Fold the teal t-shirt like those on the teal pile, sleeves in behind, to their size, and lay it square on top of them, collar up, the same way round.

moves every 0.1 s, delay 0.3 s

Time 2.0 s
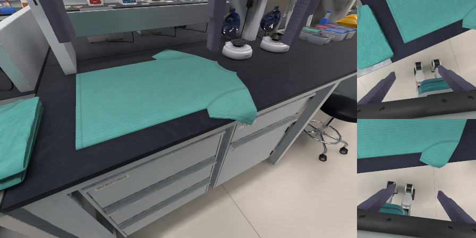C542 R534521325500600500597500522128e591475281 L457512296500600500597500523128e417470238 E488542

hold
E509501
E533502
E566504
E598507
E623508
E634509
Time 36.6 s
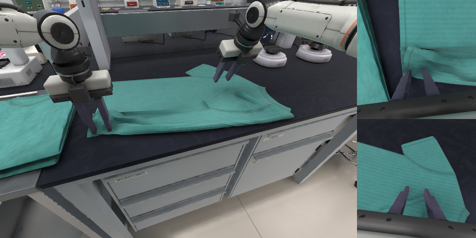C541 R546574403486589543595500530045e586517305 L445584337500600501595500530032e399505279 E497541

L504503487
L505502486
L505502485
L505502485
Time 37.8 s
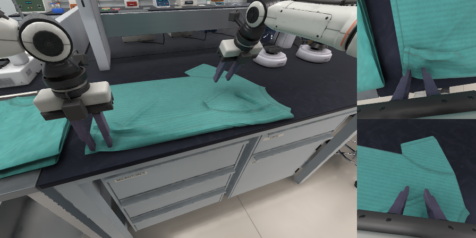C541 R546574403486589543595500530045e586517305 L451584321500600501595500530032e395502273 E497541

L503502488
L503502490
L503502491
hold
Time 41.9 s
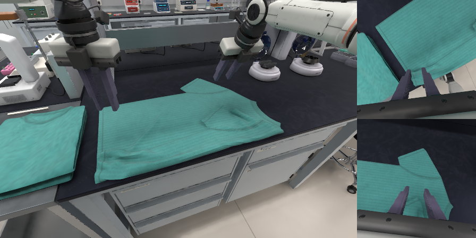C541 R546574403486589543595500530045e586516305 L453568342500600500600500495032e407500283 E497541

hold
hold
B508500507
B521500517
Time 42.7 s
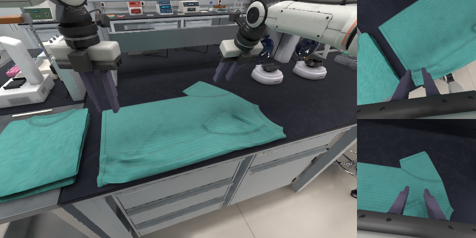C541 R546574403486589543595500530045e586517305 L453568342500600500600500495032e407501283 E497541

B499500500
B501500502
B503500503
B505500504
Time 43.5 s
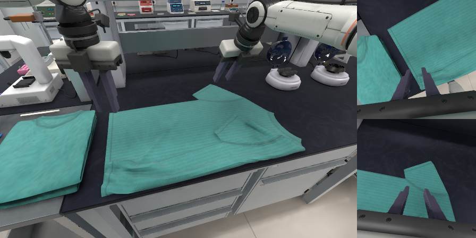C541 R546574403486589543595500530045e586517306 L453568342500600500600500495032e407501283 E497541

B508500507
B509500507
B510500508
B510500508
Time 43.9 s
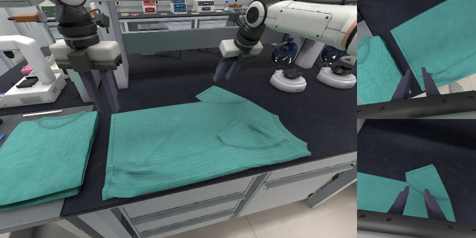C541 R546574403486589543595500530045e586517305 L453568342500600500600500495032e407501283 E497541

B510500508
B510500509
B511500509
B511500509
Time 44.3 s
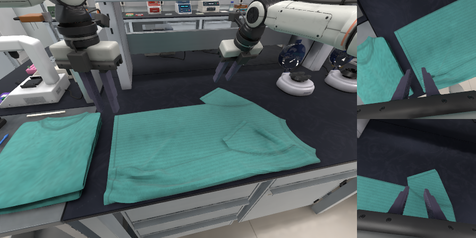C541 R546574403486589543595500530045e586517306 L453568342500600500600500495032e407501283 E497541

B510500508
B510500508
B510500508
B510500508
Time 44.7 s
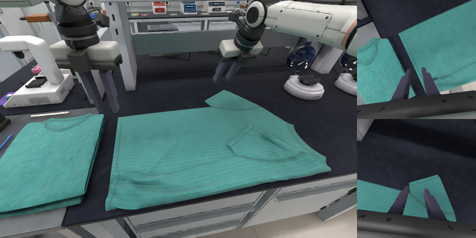C541 R546574403486589543595500530045e586517306 L453568342500600500600500495032e407501283 E497541

B509500508
B508500507
B508500506
B507500506
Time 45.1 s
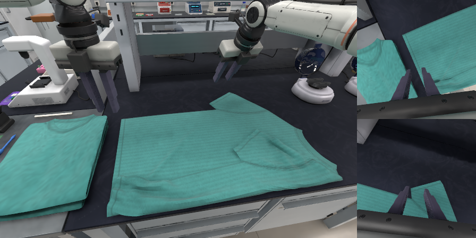C541 R546574403486589543595500530045e586517306 L453568342500600500600500495032e407501283 E497541

B506500506
B505500505
B505500503
B504500502
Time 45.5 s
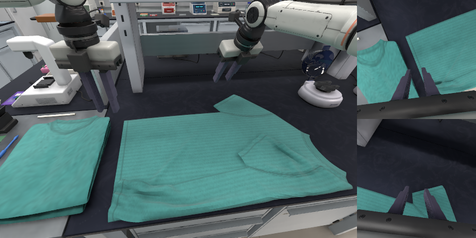C541 R546574403486589543595500530045e586517305 L453568342500600500600500495032e407501283 E497541

B502500502
hold
B501500501
hold
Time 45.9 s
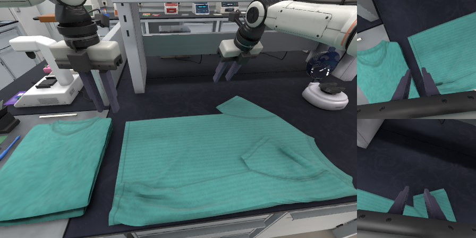C541 R546574403486589543595500530045e586517305 L453568342500600500600500495032e407501283 E497541

hold
B502500501
B503500503
B503500503
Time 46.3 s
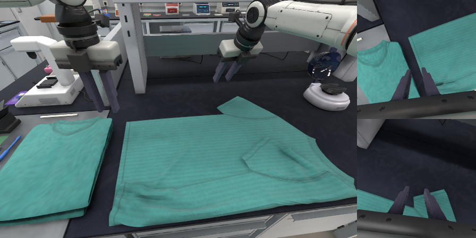C541 R546574403486589543595500530045e586517305 L453568342500600500600500495032e407501283 E497541

B504500503
B504500503
B504500504
B505500504
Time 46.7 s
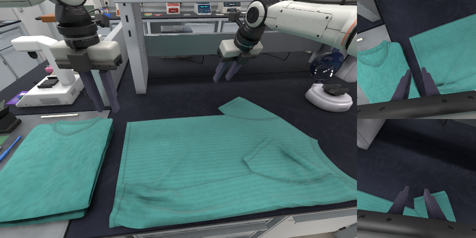C541 R546574403486589543595500530045e586517305 L453568342500600500600500495032e407501283 E497541

B505500504
B505501504
B505501504
B505500504
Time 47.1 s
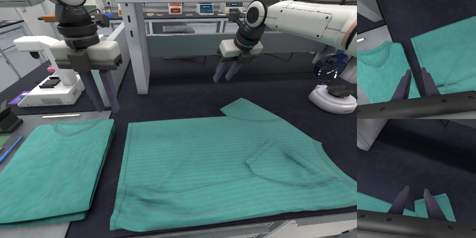C541 R546574403486589543595500530045e586517306 L453568342500600500600500495032e407501283 E497541

B505499504
B498500498
B492502492
B489502490
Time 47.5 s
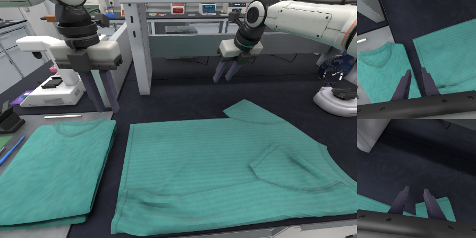C541 R546574403486589543595500530045e586517305 L453568342500600500600500495032e407501282 E497541

hold
hold
hold
hold
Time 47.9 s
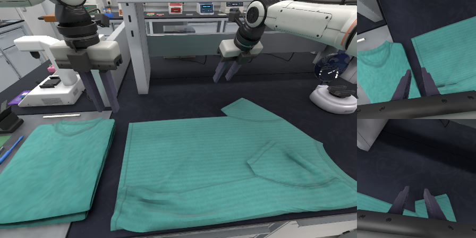C541 R546574403486589543595500530045e586517305 L453568342500600500600500495032e407501283 E497541

hold
hold
hold
hold
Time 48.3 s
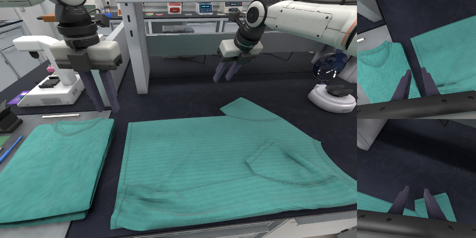C541 R546574403486589543595500530045e586517305 L453568342500600500600500495032e407501283 E497541

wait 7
B499500499
B497500497
B495500496
B495500496
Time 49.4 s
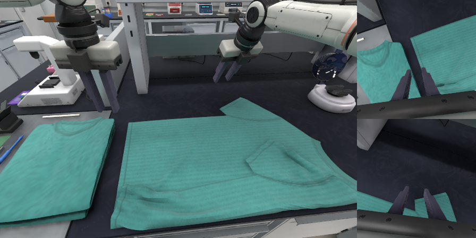C541 R546574403486589543595500530045e586517305 L453568342500600500600500495032e407501283 E497541

R500500500500500500495 L500500500500500500504 B501500500
R506501502500501500500 L501503505500506500500
R512503506501502500500 L500506511500514500500
R516504505501503500500 L501507511500517500500
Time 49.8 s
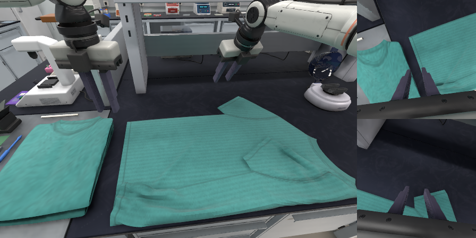C541 R546574403486589543595500530045e586517306 L453568342500600500600500495032e407501283 E497541

R517502504502503500500 L503506511500517500500
R517504505501503500500 L502508512500517500500
R516506506501503500500 L502509512500517500500
R515506505501503500500 L502509511501517500500
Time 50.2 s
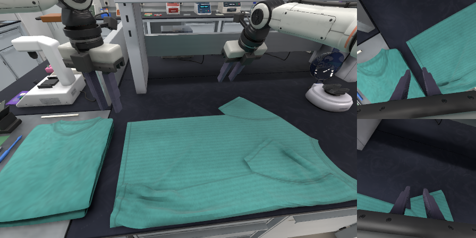C541 R553575405488588546597500526040e589518305 L454571348500600500595500469036e410504286 E497541

R514506504501503500500 L501509511501516500500e507505506
R514506505501502500500 L501510510500516500500
R514507505501502500500 L502510510500515500500
R513508504502503500500 L502510510501515500500
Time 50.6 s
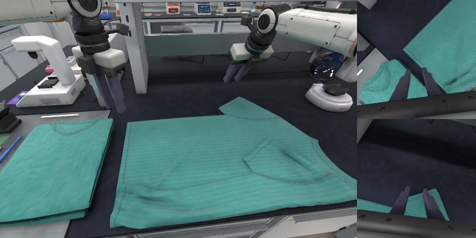C541 R559578407490588547598500522040e591520305 L454575352500600500586500448036e412508290 E497541

R512508504 L502510510501515500500
R512508504501502500500 L501511509500514500500
R511509505501502500500e501502500 L501512509500514500500
R511510504501502500500 L502512509501514500500
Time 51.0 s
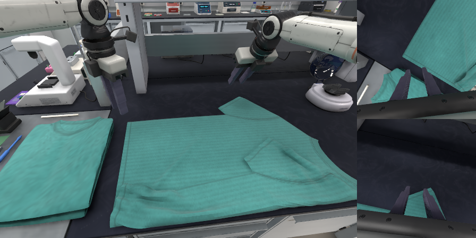C541 R564581409491587549598499519040e593522304 L455579356500600500571500430036e415511293 E497541

R510509504501502500500 L501511508501514500500
R511510504501502500500 L501512508500513500500
R510509504501502500500 L501512508500513500500
R509510503 L501513507500513500500
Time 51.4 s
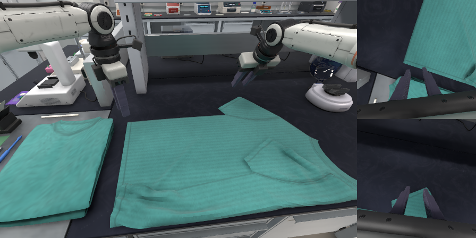C541 R570586411493586551599499515040e594524304 L455585360500600500552500415036e417516295 E497541

R509511503500502500500 L501513507501512500500e505505503
R508512504501502501500 L501514507501512500500
R507514504 L501514507501512500500
R508515503501501500500 L501515506500511500500
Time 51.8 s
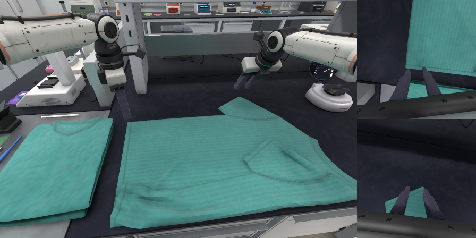C541 R573590413494586551599499513040e594527305 L456590363500600500537500407036e420519297 E497541

R506515503 L501516505500510500500
R506516503500501500500 L501517505500510500500
R506516503500501500500 L501517505500510500500
R504511502 L501511504500507500500
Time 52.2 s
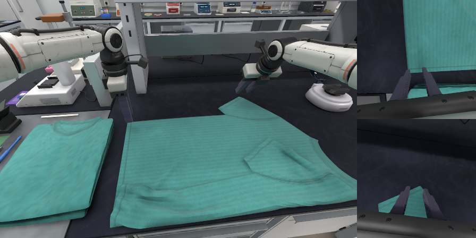C541 R577596414494585552599500511040e594531305 L456597366500600500520500402036e422524299 E497541

R501504501501501500500
hold
R500499500500500500500
hold
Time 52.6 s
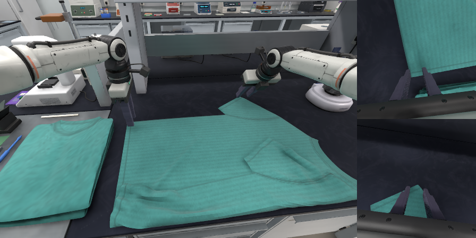C541 R578601415495585553600500510040e593534306 L457602367500600500510500401036e424527300 E497541

hold
hold
hold
hold
R499500499
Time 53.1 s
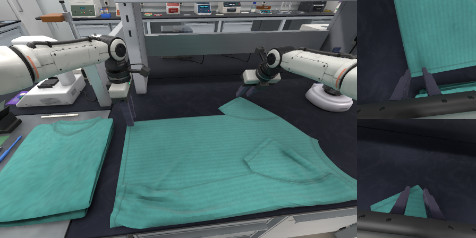C541 R578601415495585553600500510040e593534306 L457601367500600500510500401036e424527300 E497541

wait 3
R500503500 L500503500
R500505500 L499505499
R499506500 L499507499
R498506500 L500508499
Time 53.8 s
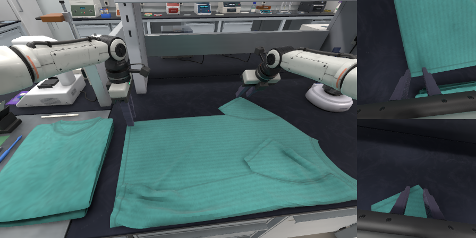C541 R578601415495585553600500510040e594534306 L457602367500600500510500401036e424527300 E497541

R498507500 L500508499
R499508500 L499508500
R499507500 L499507500
R499505499 L500505500
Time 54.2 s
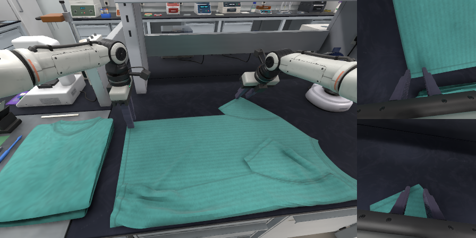C541 R577604415495585553600500510040e593535306 L457605367500600500510500401036e423529300 E497541

L500503500
R500502500
hold
hold
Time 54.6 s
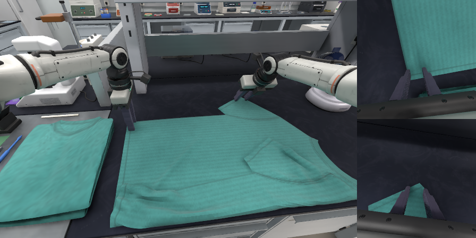C541 R577606415495585553600500510040e594536306 L456607367500600500510500401036e423530300 E497541

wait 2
R500502500500500500497 L500501499500500500497
L500501498
R500501500 L500501498
L501501498
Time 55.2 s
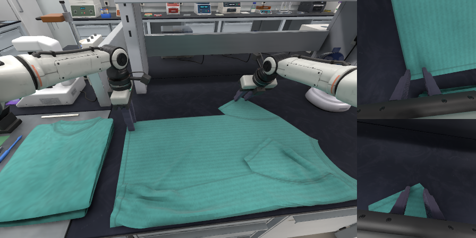C541 R577606415495585553600500510040e593536306 L456607367500600500510500401036e423530300 E497541

L501501497500501500497
R500501500499500500497 L501501497e497496498
L500501497500500500497e498495499
R500502500500500500497 L500501497
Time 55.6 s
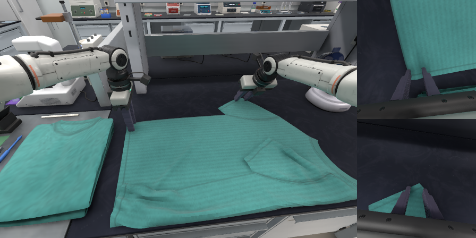C541 R577606415495585553600500510037e594536306 L456607366500600500510500401030e422529300 E497541

L500501497500500500497
R501501500500500500497 L500501497
L500501498500500500497
R500501500500500500497 L500501498
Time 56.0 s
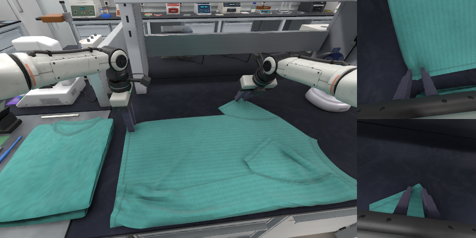C541 R577606415495585553600500510031e593536306 L457608364500600500510500400024e421528299 E497541

L500501499500500500497
R500501501500500500497
L500501500500500500497
R500501500500500500497
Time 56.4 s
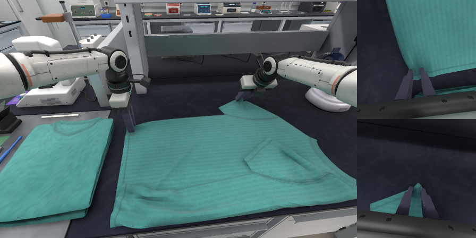C541 R577606414494585553600500510025e594536306 L457608363500600500510500400018e420528299 E497541

L500501501500500500497
R501501500500500500497
L500501500500500500497
R500501501499500500497
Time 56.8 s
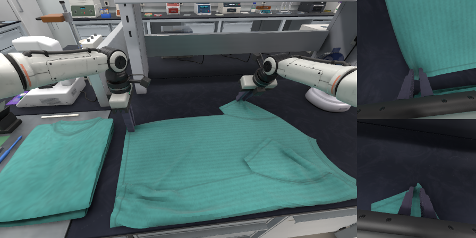C541 R577606415494585553599500510019e594536306 L457608363500600500510500400012e420528299 E497541

L500501501500500500497
R500501500500500499497
R500501500
R500501501500500500497
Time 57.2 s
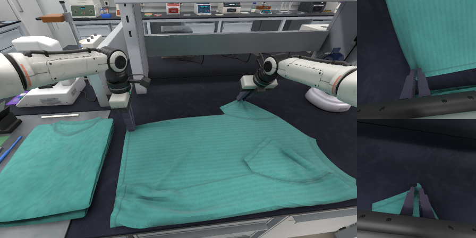C541 R577606415494585553599500510013e593537306 L457608363500600500510500400005e420528299 E497541

hold
R500501500500500500497 L500501500500500500507
hold
hold
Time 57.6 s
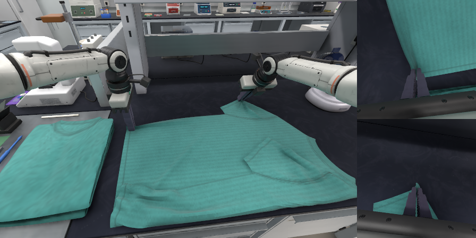C541 R577606415495585553599500510005e593536306 L457608363500600500510500400005e420528299 E497541

hold
R501489497e505489497 L500497500502500500504
R501476493501500500504e513478493 L500494499503500500500
R501469490502500500500 L500491498503500500500
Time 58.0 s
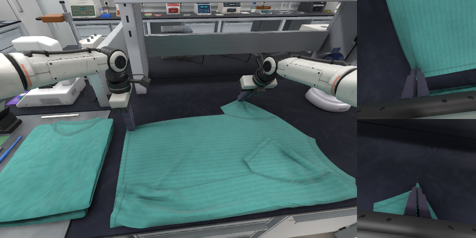C541 R577606415495585553599500510003e593536306 L457608363500600500510500400005e420528299 E497541

R501471489502500501500 L500491498503500501500
R501474488 L501492498504500501500
R501475486501500500500 L500493498504500500500
R502476484502500500500 L500493497503500500500
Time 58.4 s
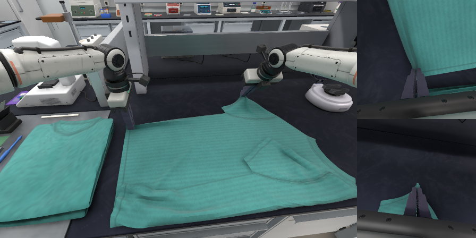C541 R578594411495583555599500510003e601527302 L457604363500600505510505401005e417525297 E497541

R502478484502500500500 L500493497503500500500
R502481483501500500500 L500494497504500500500
R502482482501500500500 L500495496504500500500
R502483480502500501500e517488481 L500495495504500500500
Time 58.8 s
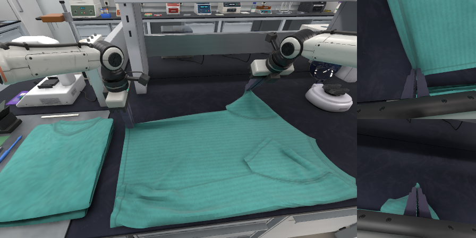C541 R578583403495582558600500510004e608521295 L457601361499599511510511401005e413522295 E497541

R502484478503500501500 L501494495504500501500
R502484475503500500500 L501495495504500501500
R503484472503500500500 L501496494504500501500
R503485470503500501500 L501496493504500500500
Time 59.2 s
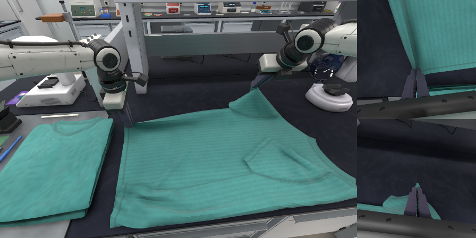C541 R579576395494579561600500510004e616516287 L457599359498599517510517402005e409519293 E497541

R503486469503500501500 L501495492505500500500e492490492
R503488468502500500500 L501496491505500500500
R503491468502500500500e516503474 L501497491504500500500
R503493469 L500498492504500500500
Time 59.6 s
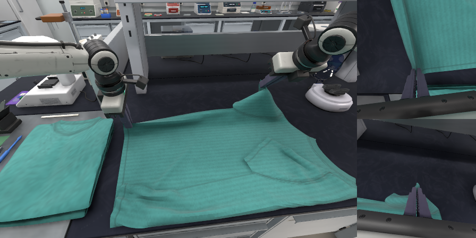C541 R581569382494576565600500510004e626516275 L458597356498597523509523403005e406516290 E497541

R503496469 L501499492505500501500
R503501470500500500500 L501500492505499501500
R503506470 L501501492505500501500
R503510470 L501502491506500500500
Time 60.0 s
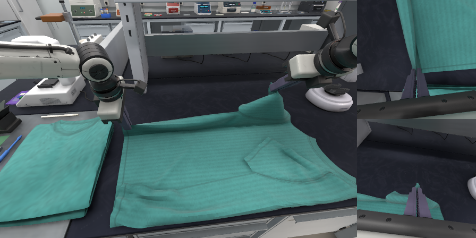C541 R582566368493574567600500510004e633518264 L458596353497595530509530405005e403514287 E497541

R503514470 L501503491506500500500
R502517471 L501503491506500501500
R502519472 L502503491505500501500
R503520474 L502504492505500500500
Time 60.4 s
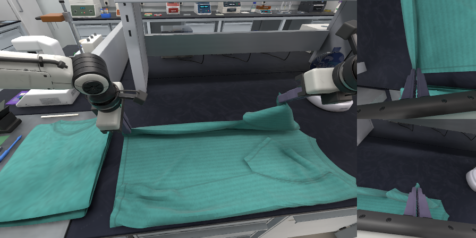C541 R584570355493574567600500510004e639527254 L459596349496592539509539408005e400513284 E497541

R503520476 L501504493505500500500
R502520479 L501504493505500501500
R501520481 L501504494505500501500
R501521482499500500500 L501505494505500500500e500499500
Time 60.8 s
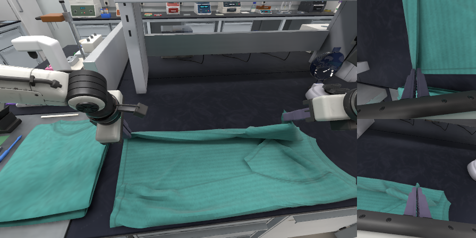C541 R585579342493574567600500510003e642537245 L459598345495588547509547412004e399513283 E497541

R501522483498500500500 L500506494504500500500
R502523485498500500500 L501506495504500501500
R502525486498500500500 L501506495504500501500
R501526488e500502488 L501506495503500500500
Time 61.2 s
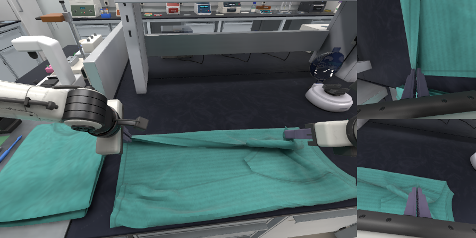C541 R586588335493575566600500510003e642543237 L460600343495585552509553415004e398513283 E497541

R500524489499500500500e500497491 L500506496503500500500
R500515494 L500504498
R501505498499500500500 L500502499
hold
